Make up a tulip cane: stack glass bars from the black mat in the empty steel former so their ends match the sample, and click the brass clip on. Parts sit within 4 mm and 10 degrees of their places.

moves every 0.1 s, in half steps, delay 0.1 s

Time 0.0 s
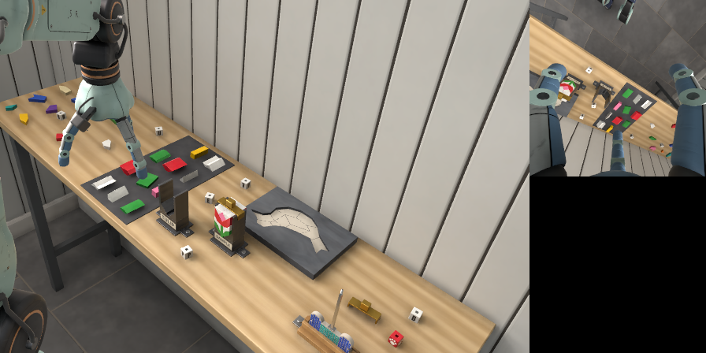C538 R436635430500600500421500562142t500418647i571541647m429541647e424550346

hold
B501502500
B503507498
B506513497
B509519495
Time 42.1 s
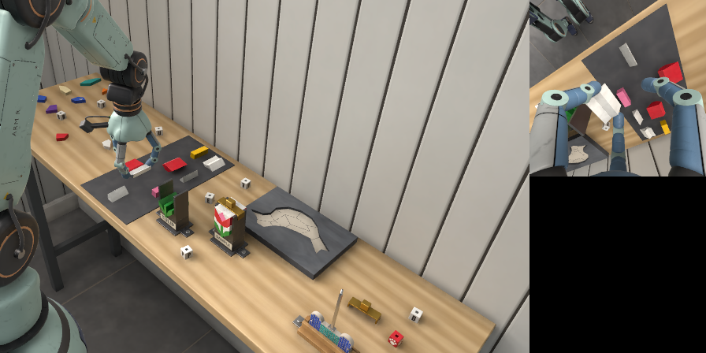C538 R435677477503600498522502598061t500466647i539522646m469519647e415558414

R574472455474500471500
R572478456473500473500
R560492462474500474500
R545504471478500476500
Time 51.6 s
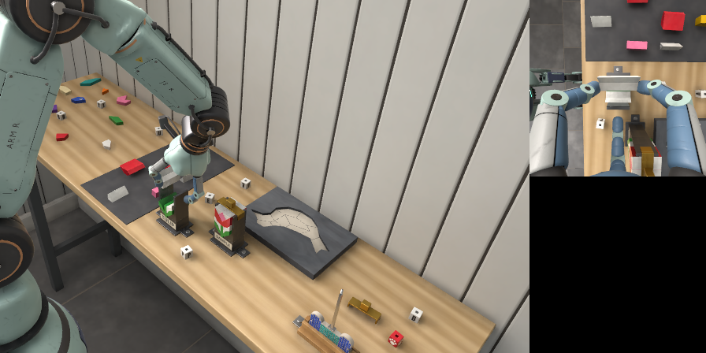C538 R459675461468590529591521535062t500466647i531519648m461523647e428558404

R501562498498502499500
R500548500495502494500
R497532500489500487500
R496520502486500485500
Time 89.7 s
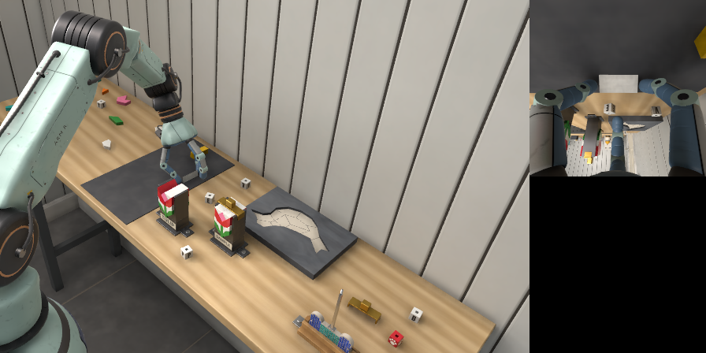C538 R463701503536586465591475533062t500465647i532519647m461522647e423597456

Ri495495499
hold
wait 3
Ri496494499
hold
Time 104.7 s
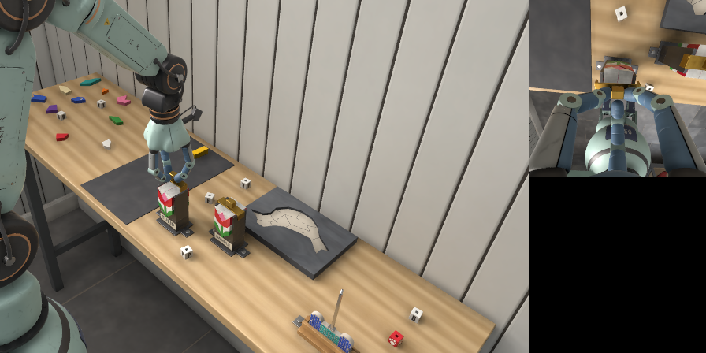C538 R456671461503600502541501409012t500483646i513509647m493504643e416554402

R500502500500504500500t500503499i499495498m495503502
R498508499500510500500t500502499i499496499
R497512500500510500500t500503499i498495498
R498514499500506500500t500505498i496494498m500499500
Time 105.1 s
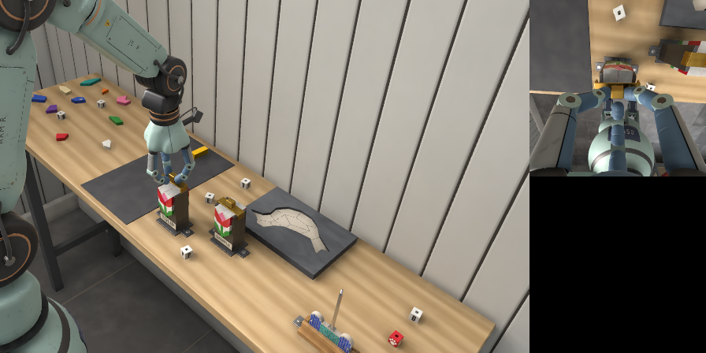C538 R456672461503600502537501407016t500482647i514509647m489507644e417554402

R500514500t500506497i493493496m503498498
R500514500t500507497m504498498
R500516500m503499499
R500518500i494492496
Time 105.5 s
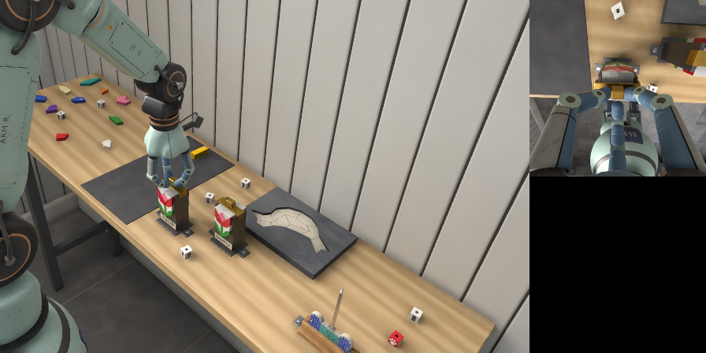C538 R456675461503600502535501406013t500483646i513509647m491505643e418555404

R500518500
R500522500
R500526500498500499500i495490496m501499499
R500530500t500508497i489491495m504497498
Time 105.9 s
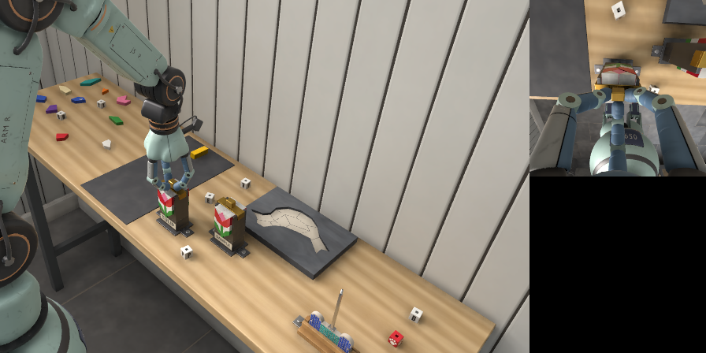C538 R456677461503600503535502406012t500484645i512510645m492505643e419556405

R501532498t500511496i485488492m508495495
Rt500515493i479485487m513493491
R501526498t500516493i479484487m512493491
R502516497t500516493i479483487
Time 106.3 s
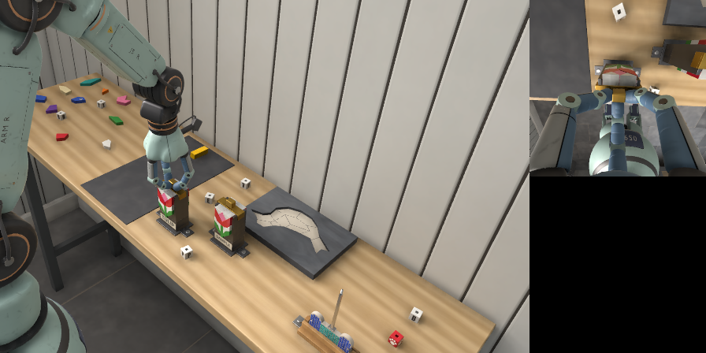C538 R456677462504600503536502407008t500485644i511511644m495503641e418556405

R502506497t500517492i478482485m513492490
R502500497
R501496498t500516492i480484486m511494492
R501494498t500514494i482486489m508496495
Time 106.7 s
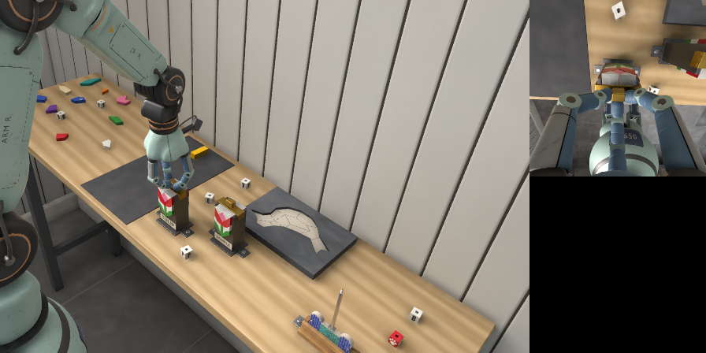C538 R456676461504600502536501407007t500485645i511510645m495502641e418556405

R501494498t500512494i485487490m505498496
R501494498t500510495i487488492m503499498
Rt500508496i490491494m500501500
Rt500506498i493492496m497502502
Rt500505498i494494496m496503502
Rt500503499i497497498m499501501
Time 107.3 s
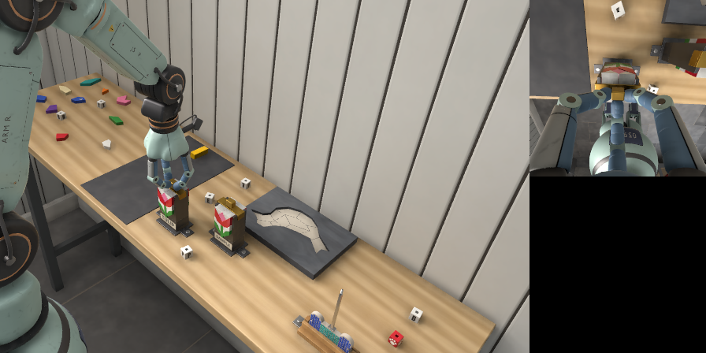C538 R456676461503600502535500407010t500483646i512510646m494503642e418555405

R502500501t500501500i499500500m502499499
Rt500499500i501501500m501499499
Rt500496499i503502500m498501499
R500488500t500489499i511505499m488506501
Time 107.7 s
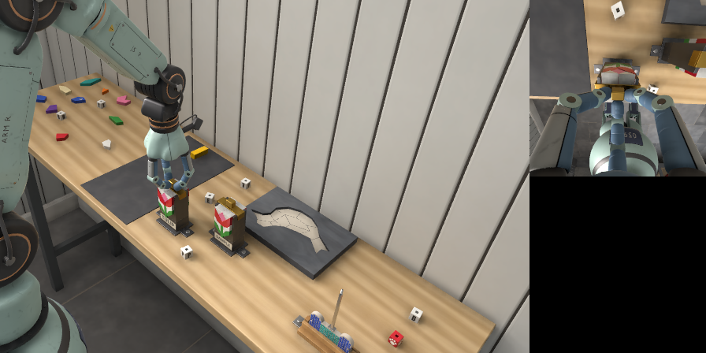C538 R456676461503600502535500406012t500482647i513511647m494503642e418555405

R498472499t500475499i522510500m476514504
R493452493t500476500i523510500m473516504
R485434484t500484500m478513503
R478424476
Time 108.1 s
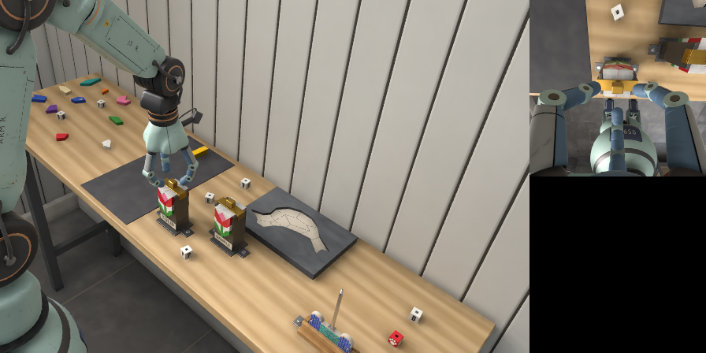C538 R455670461504600502535501406053t500461646i530519647m475514645e416554401

R474426471t500499501i504501500m494504501
R477438474
R484456481
R491474489
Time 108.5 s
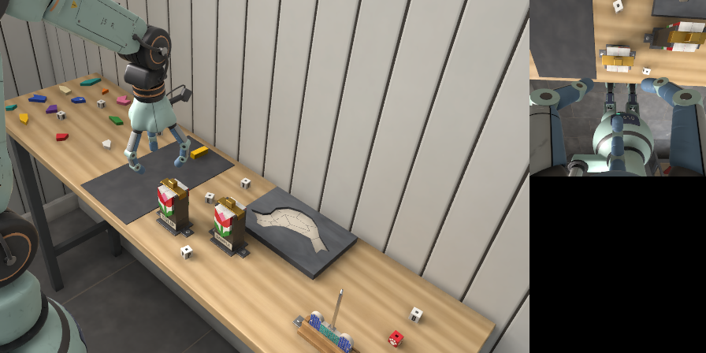C538 R450653455504600502535501406073t500455647i538522646m462522647e406550387

R496488495
Rm499500500
hold
hold
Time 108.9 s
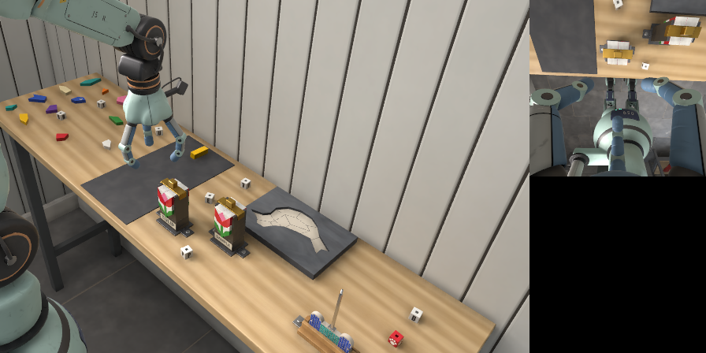C538 R449651454504600502535501406073t500455647i539522646m462522647e406550385

hold
hold
hold
hold
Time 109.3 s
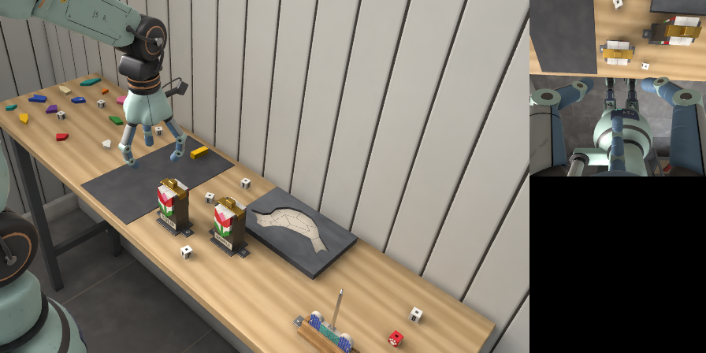C538 R449651454503600502535500406073t500455647i539522646m461522647e406550385

hold
hold
hold
hold
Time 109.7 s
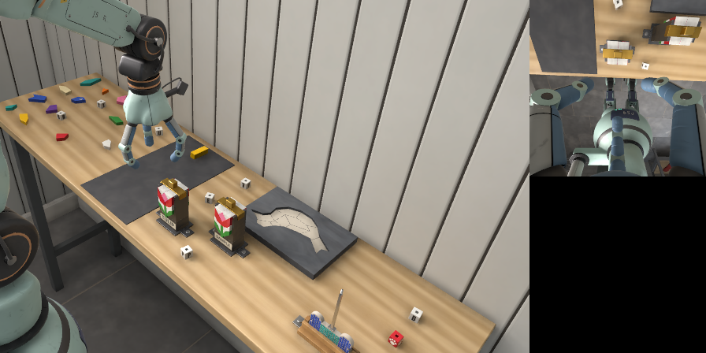C538 R449651454503600502535500406073t500455647i539522646m461522647e406550385

done
